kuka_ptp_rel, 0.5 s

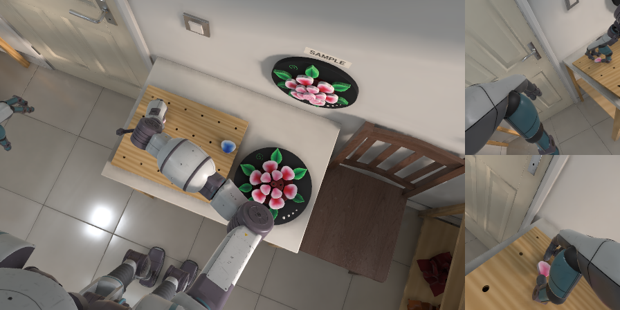R joints 55 15 -77 94 15 -75 66, 619 160 24, 0 1 -100, 98 20 0, 22, tips 25 28 134, 25 88 136, 9 54 92. L joints 49 114 -72 133 47 -26 53, 379 521 235, 1 0 -100, -100 0 -1, 119, tips 22 14 152, 30 -130 154, 6 -130 154. Torso joints 561. Base. Camera 288 -267 1412, 21 8 -97, 36 -93 0

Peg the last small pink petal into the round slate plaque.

R: PTP_REL {A1 0.01, A2 -0.03, A3 -0.01, A4 -0.06, A5 0.00, A6 0.02, A7 -0.01}
R: GRIP(13.0)
R: SET_thumb({thumb_x -1.1, thumb_y 5.9, thumb_z 0.0})
R: SET_index({index_x 0.9, index_y -7.3, index_z 0.0})
